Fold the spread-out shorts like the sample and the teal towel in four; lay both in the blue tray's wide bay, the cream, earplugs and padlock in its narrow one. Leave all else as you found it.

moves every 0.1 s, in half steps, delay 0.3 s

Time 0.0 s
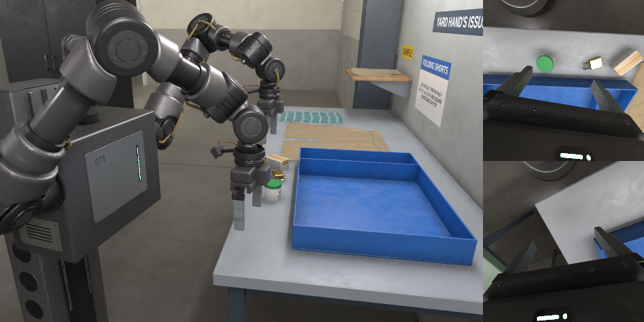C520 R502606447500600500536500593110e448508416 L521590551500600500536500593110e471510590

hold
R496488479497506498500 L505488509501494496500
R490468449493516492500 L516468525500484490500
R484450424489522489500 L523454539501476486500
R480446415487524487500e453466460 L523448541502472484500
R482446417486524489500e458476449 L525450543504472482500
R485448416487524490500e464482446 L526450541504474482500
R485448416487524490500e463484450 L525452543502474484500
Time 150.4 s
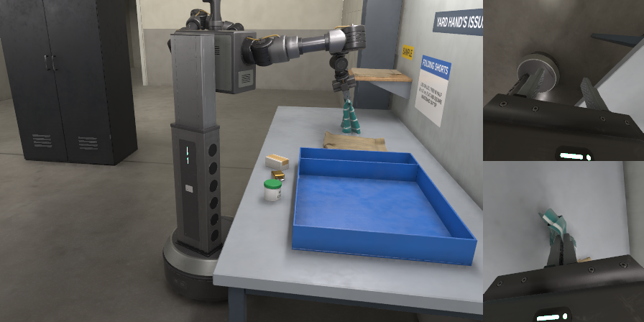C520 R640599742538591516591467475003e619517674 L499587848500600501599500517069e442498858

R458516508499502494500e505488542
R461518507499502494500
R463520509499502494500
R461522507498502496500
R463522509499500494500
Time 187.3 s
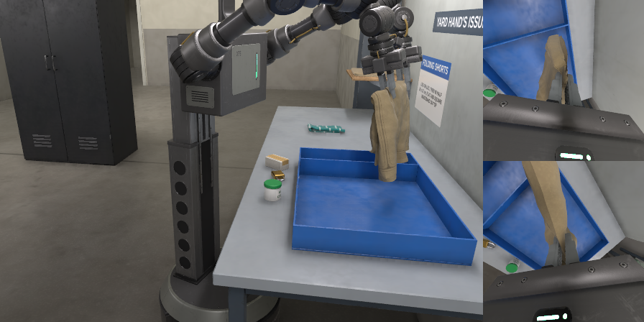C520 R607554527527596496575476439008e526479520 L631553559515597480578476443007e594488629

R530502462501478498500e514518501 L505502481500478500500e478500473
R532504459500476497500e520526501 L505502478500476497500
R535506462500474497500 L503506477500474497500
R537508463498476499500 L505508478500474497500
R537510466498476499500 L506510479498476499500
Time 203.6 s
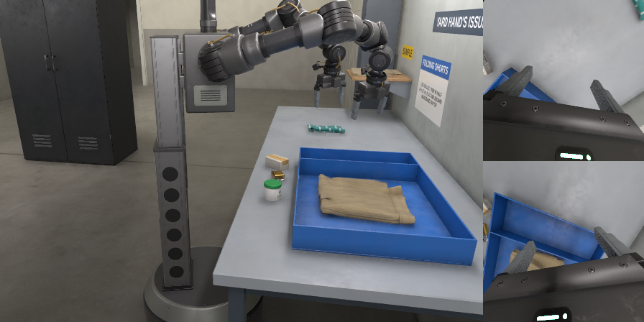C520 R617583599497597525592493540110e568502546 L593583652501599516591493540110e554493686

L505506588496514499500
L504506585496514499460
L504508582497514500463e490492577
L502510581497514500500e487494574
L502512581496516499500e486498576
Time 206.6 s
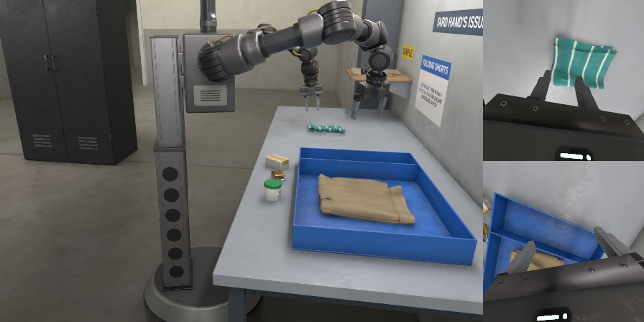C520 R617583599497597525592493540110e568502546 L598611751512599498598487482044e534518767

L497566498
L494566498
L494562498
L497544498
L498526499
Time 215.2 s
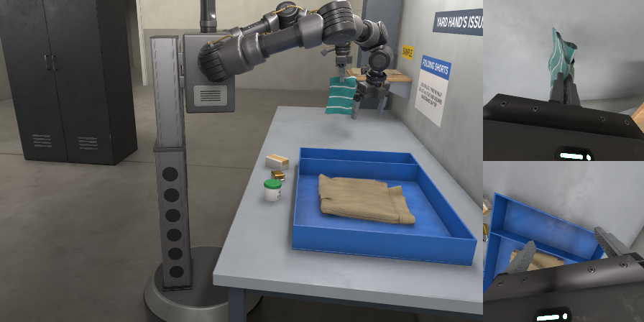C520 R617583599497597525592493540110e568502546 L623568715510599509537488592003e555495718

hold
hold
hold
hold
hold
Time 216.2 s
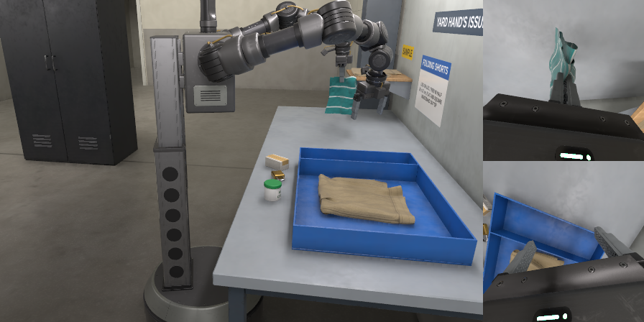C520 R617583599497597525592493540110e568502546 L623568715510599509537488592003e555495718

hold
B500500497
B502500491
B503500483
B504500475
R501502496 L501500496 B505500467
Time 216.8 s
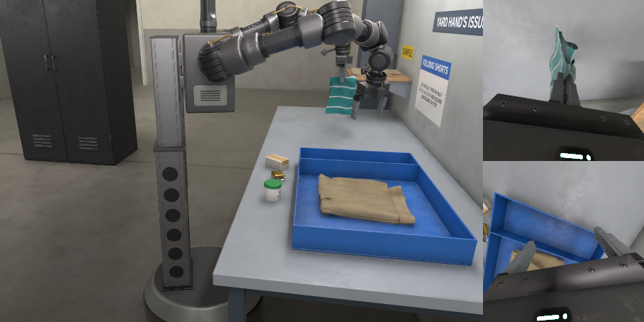C520 R616583598497597525592493539110e567502545 L624568713510599509538488592003e556495717

B507500460
R498500496 L501498496 B508500453
B509500447
B510499440
B511499435
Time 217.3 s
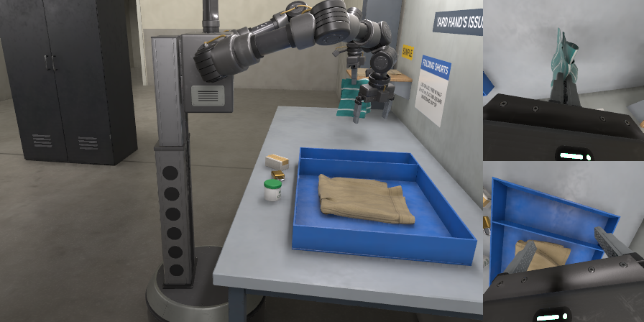C520 R614583578500597525596493527110e558502532 L636568692511599508549488586003e568495704

R500500497 B512499430
B513499426
L500500497500502500500 B513499423
R498498499 B514499419
L497498498 B514499418
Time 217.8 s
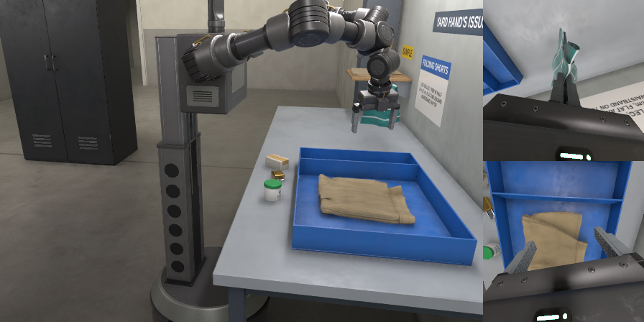C520 R602583542506597524600493503110e537502510 L651568647512599505569488572003e588495674

B515499416
R497500500 B515499414
B515499413
B514499414
B514499417
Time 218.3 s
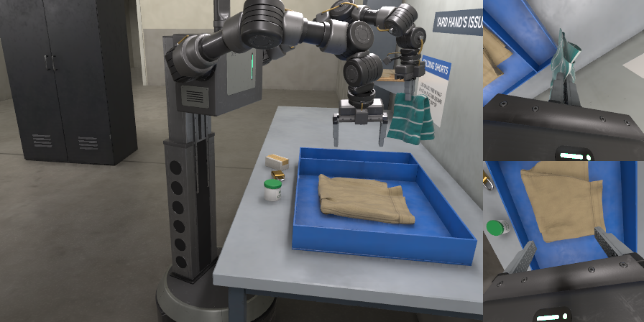C520 R571583498514597521595493470110e504502492 L653568581513599500589488544003e602495633

L499498502 B514499418
B514499419
B513499423
B512499428
B512499431
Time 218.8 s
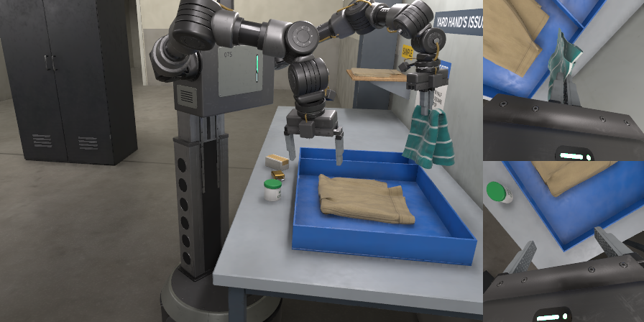C520 R533583470519597516581493442110e466502484 L635568524513599497598488515003e603495588

R500498503 B511499437
B510499443
L503500502 B509499450
B508499456
R502498501 B506499463
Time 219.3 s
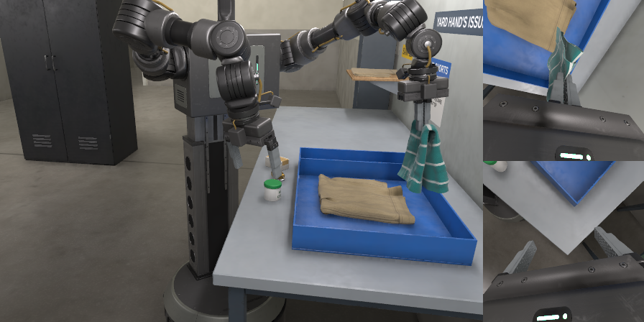C520 R501583457523597511567493426110e436502486 L613568488512599494599488494003e593495554

B505500471
R503498502 L502498504 B504500478
B503500485
R504500501 L505500504
hold
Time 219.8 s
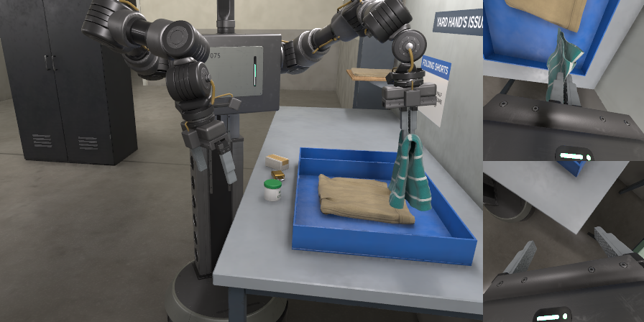C520 R481583453524597508557493418110e420502490 L596568469511599492597488481003e586495538

hold
hold
hold
hold
hold
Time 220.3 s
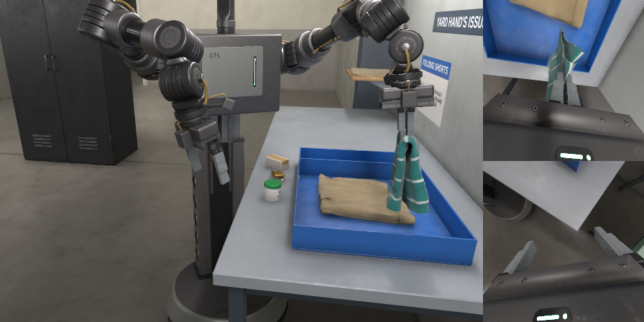C520 R481583453524597508556493418110e419502491 L596568469511599492597488480003e586495537

hold
hold
hold
hold
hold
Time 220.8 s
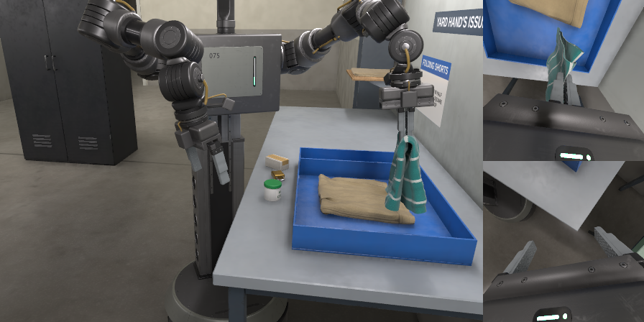C520 R481583453524597508556493418110e419502491 L596568469511599492597488480003e586495537

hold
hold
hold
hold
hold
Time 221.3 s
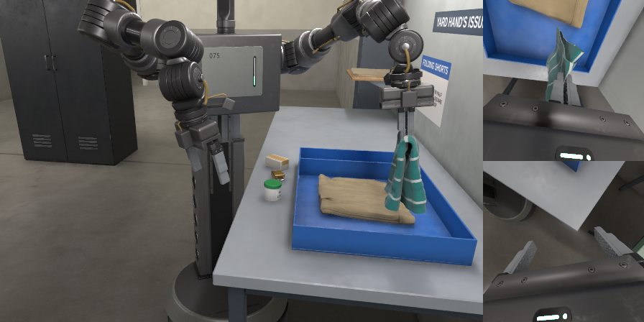C520 R481583453524597508556493418110e419502491 L596568469511599492597488480003e586495537

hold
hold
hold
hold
L508506499
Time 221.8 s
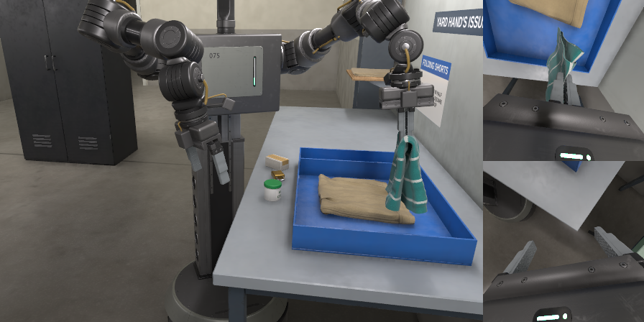C520 R481583453524597508556493418110e419502491 L596568469511599492597488480003e586495537

L517512498
L522518497497500500500
L522520497497498500500
L524522499
L522524497
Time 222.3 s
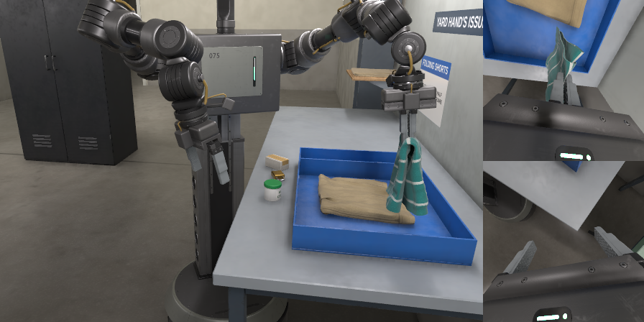C520 R481583453524597508556493418110e419502491 L598570468511599492597488480003e587497536

L521528496
L518532496500498500500
L517534498
L514536498
L511542499500500497500
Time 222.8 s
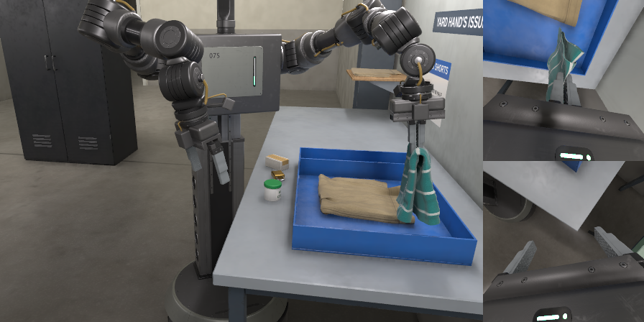C520 R481583453524597508556493418110e419502491 L604577468511599491598488482003e590502536

L508544499501500496500
L501544498502500497500
L493538499502500497500
L479536504
L465532508501500498500
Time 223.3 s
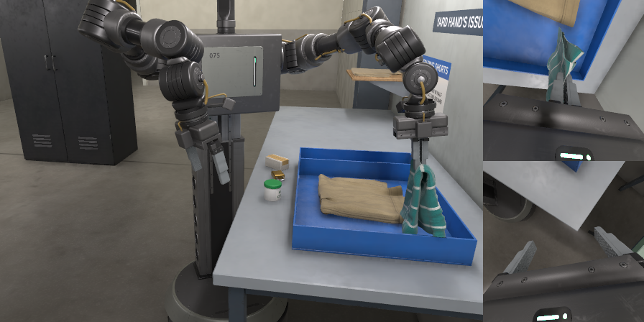C520 R481583453524597508556493418110e419502491 L606588467512599492598486483003e591508534

L457528509502500497500
L453528508
L453526508501500496500
L454524510501500496500e488502493
L454524510502500494500e481500492
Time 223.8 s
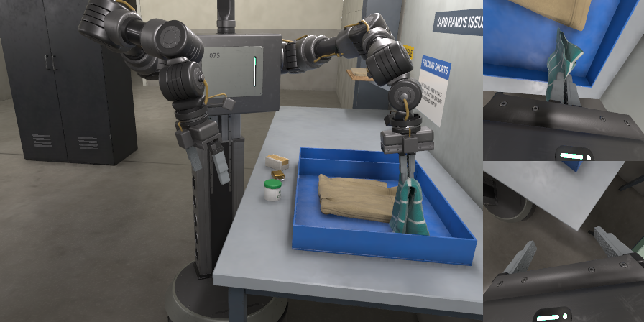C520 R481583453524597508556493418110e419502491 L598596469515599494597484483003e590512533

L454524510501500493500
L457528509502500491500
L460530509502500491500
L461534507500500490500
L464532507500500490500
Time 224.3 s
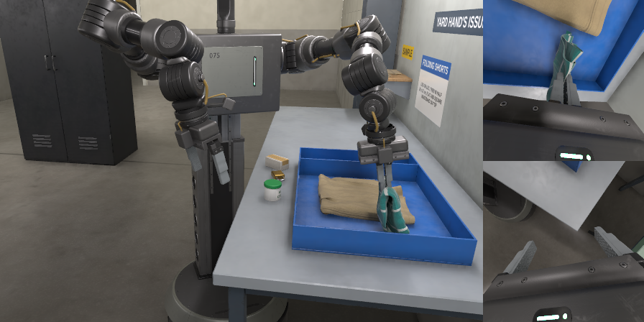C520 R481583453524597508556493418110e419502491 L587602471521598495596479483003e586513531

L464534507500502490500
L468534505499500489500
L468534505497500490500
L469534506497500490500
L472534506497502490500
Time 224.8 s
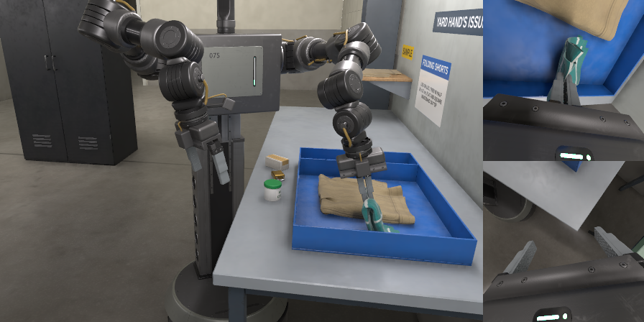C520 R481583453524597508556493418110e419502491 L577611472529596495594471483003e578519527

L475534506499500489500
L475532506499500492500
L476530504499500492500
L478530505499500492500
L479528504497500490500
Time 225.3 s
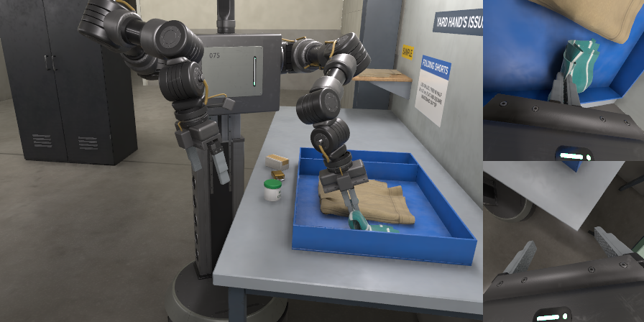C520 R481583453524597508556493418110e419502491 L570620474537593493591462483003e570525524

L482526504498500493500
L482524504498500493500
L485522503499500494500
L485518503499500494500
L492510501
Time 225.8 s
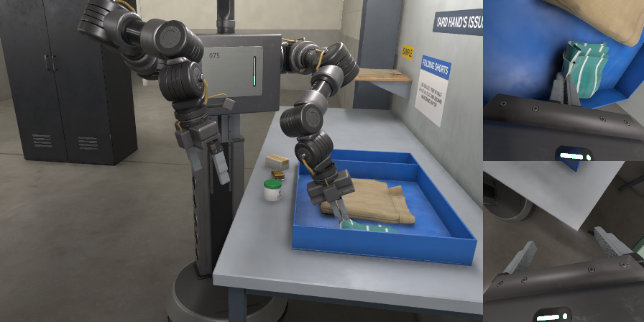C520 R481583453524597508556493418110e419502491 L565627475543590492589457484003e563531523

hold
hold
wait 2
L493500502502500504500e502490497
L483498505503500510500
L479498507503500512500
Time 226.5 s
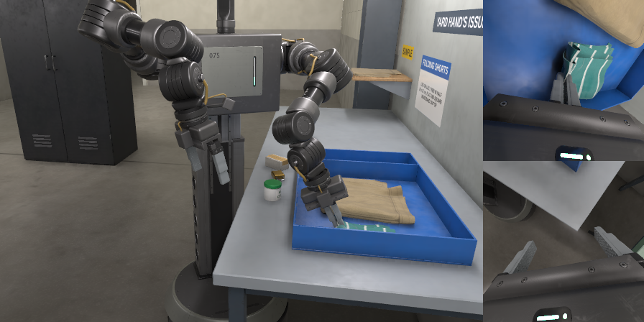C520 R481583453524597508556493418110e419502491 L563629475545589492588455484003e560534522

L481496505501500511500
L481500505503500512500
L481498505503500512500
L481498505502500514500
L481498505501500511500
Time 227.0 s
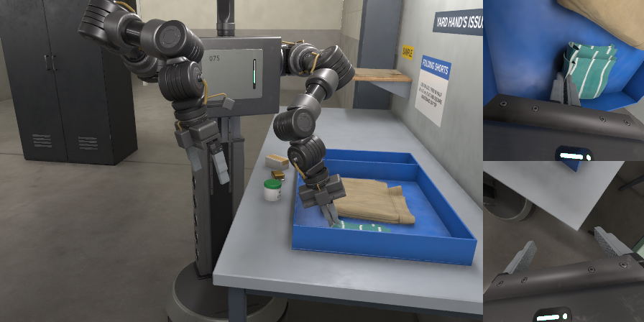C520 R481583453524597508556493418110e419503491 L560629476538592493591462484003e562532523

L488498503501500508500
hold
hold
hold
L508490499
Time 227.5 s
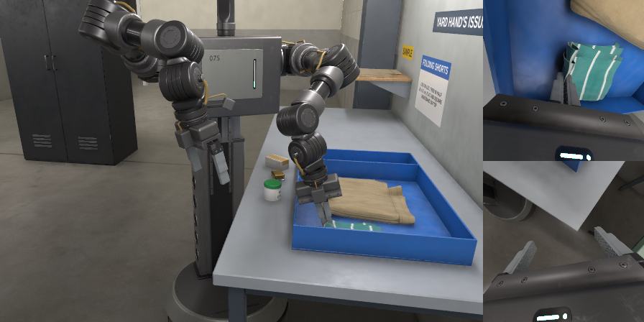C520 R481583453524597508556493418110e419503491 L555629477529596495594471483003e566531523

L514480498
L520470498500500503500
L522468497502500504500
L528462497502500504500
L529460495e527464508
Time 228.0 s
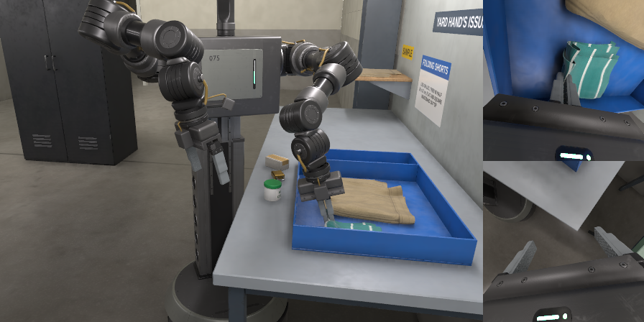C520 R481583453524597508556493418110e419503491 L558625476528596495594471483003e568528524

L532458495500500503500e527464508
L533456493501500506500e528466510
L535456494501500506500e533470513
L536452493499502504500e530466514
L539450493499500504500
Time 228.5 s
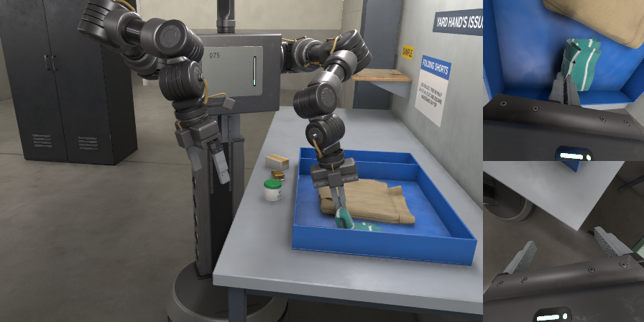C520 R481583453524597508556493418110e419502491 L565615475525597496595475483003e575521526

L541450494499500504500
L543450494499500504500
L545452492499500504500
L546454493499500504500
L547452492498500503500
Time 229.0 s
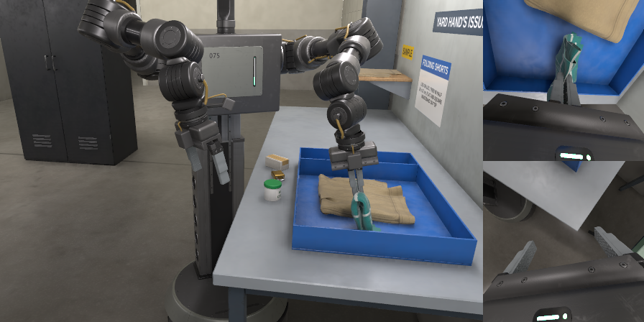C520 R481583453524597508556493418110e419502491 L576602473520598495596479483003e583512530

L547454492496500505500
L550458491
L550464491498500503500
L550468491
L550472491497500500500
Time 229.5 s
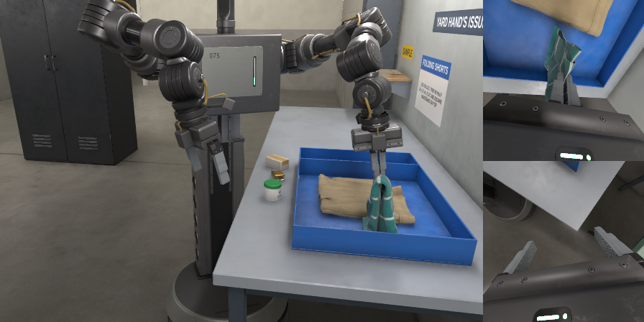C520 R481583453524597508556493418110e419502491 L587592471517598493597482483003e589507534

L549474490497500500500
L547478492497500500500e508488509
L547480492497500500500
L545484492497500500500
L542486492497500500500
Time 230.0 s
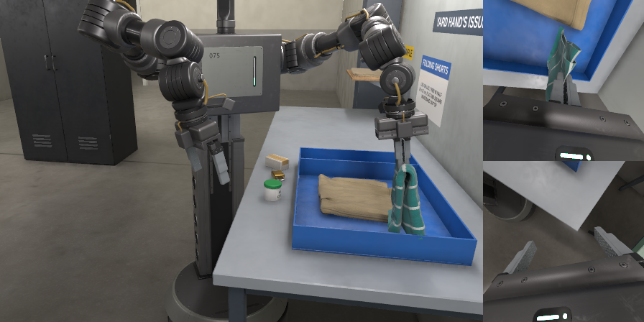C520 R481583453524597508556493418110e419502491 L601584469516598491597483484003e592504536

L536490493
L531492494497500500500
L518496496
hold
hold
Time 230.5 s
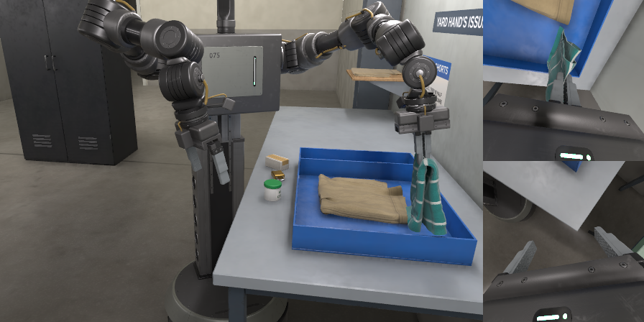C520 R481583453524597508556493418110e419502491 L609582467516598489597483484003e593504536

hold
hold
hold
L499498502
hold
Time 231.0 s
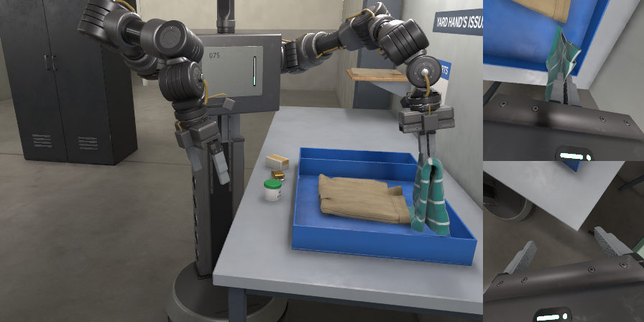C520 R481583453524597508556493418110e419502491 L610581467516598488597482484003e593504536

hold
hold
hold
hold
hold
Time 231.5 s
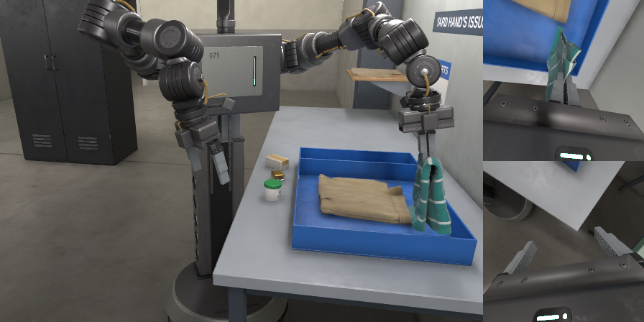C520 R481583453524597508556493418110e419502491 L610581467516598488597482484003e593504536

hold
hold
hold
hold
hold
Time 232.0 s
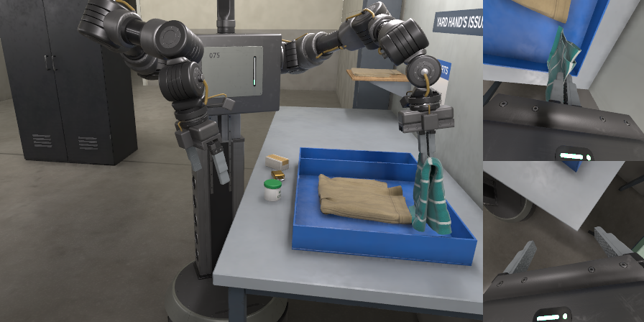C520 R481583453524597508556493418110e419502491 L610581467516598488597482484003e593504536

hold
hold
hold
L496486505503514500500
L493472509504526498500
L490464513505532497500
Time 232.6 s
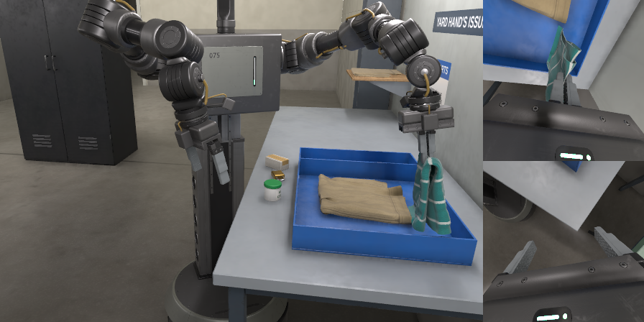C520 R481583453524597508556493418110e419502491 L610581467516598488597482484003e593504536

L490466513505532497500
L491470511505534497500
L494476511505534497500
L495480509507534495500
L497486508507534495500
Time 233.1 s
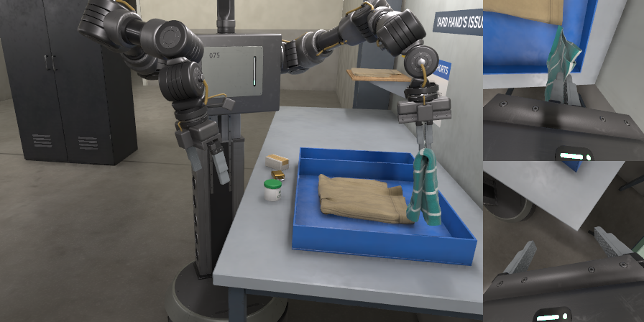C520 R481583453524597508556493418110e419502491 L608575469515598488591481462003e593497539

L497490508507536495500
L497492508505536497500
L497494508505538497500
L498494509505538497500e508496506
L499494507507536495500e508502506
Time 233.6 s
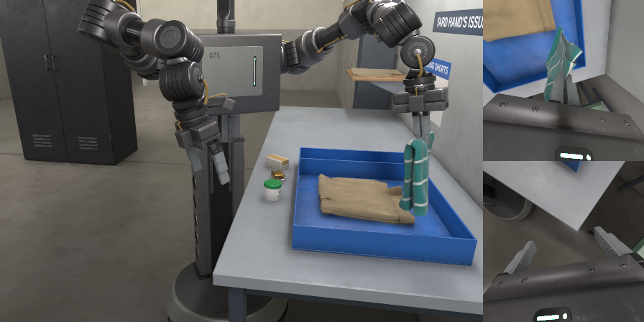C520 R481583453524597508556493418110e419502491 L607571471516598489574481436003e593493541

L499494507507536495500
L498496506507538495500
L498496506507540495500
L498496506505538497500
L498496506505538497500e508500503
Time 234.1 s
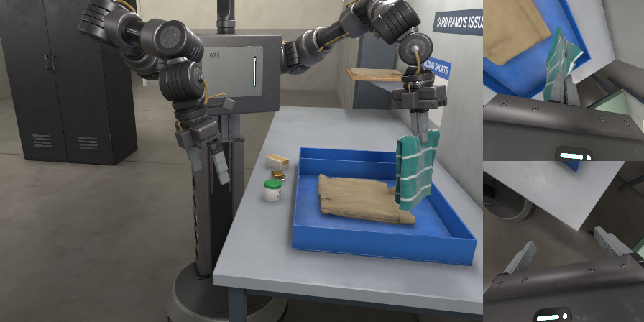C520 R481583453524597508556493418110e419502491 L607569473516598489549482415003e595492543

L499496504507538495500
L499498504507540495500
L500496503507540495500
L499496504507538495500e506502502
L498498503505538497500
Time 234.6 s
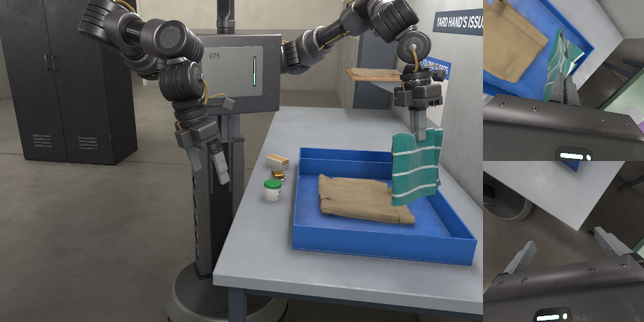C520 R481583453524597508556493418110e419502491 L607569474516598489514486402003e595490544

L500500503505538497500
L503500500507538495500
L500500500507538495500
L498500499507538495500e498504499
L498500499505540497500
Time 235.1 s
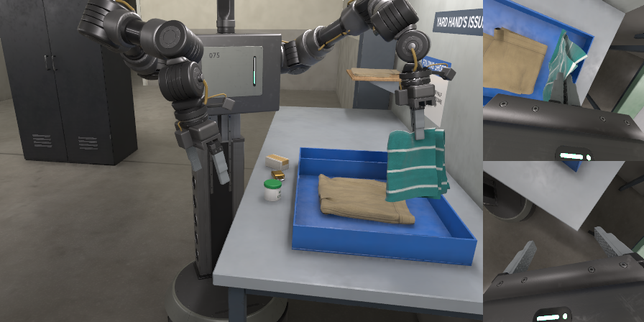C520 R481583453524597508556493418110e419502491 L607568475515598488483491402003e596490545

L501502498505538497500
L504502498507538495500
L502502497507538495500e498508493
L499502494507540495500
L501504496507538495500
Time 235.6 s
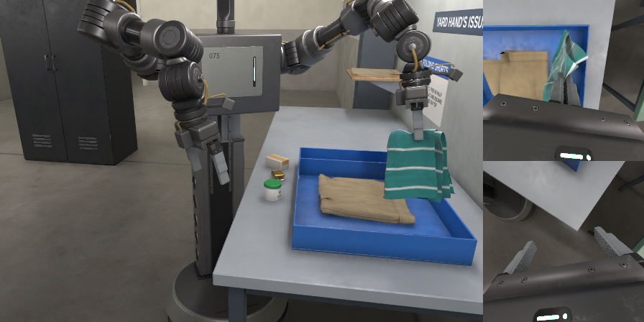C520 R481583453524597508556493418110e419502491 L607569474515598488452497412003e595490544

L502504494507540495500e498508496
L502502494505538497500
L502504494505538497500
L504506495507538495500e497506498
L501506496507538495500
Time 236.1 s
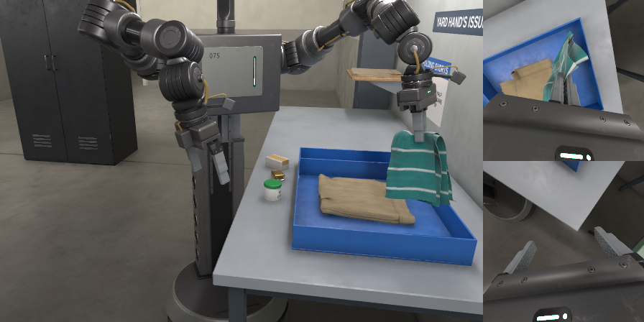C520 R481583453524597508556493418110e419502491 L607569473516598489425504434003e595492543

L502506494505538497500
L502504494505536497500e498506496
L504504495504536495500
L504508495505536494500e501514493
L505510494507536495500
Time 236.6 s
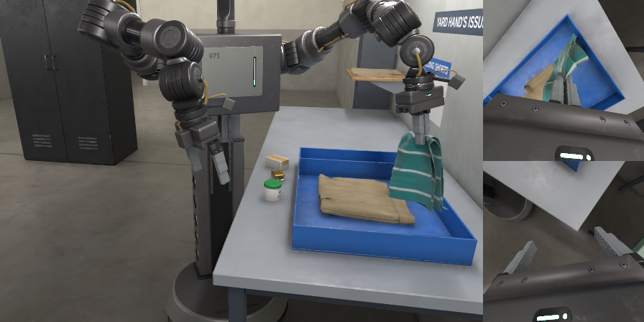C520 R481583453524597508556493418110e419502491 L608571471515598489408510462003e594493542

L503514492505536497500
L503520492505534497500e501516493
L503526492505534497500e502524491
L505528494505534497500e503526490
L503528492505532497500e502526491
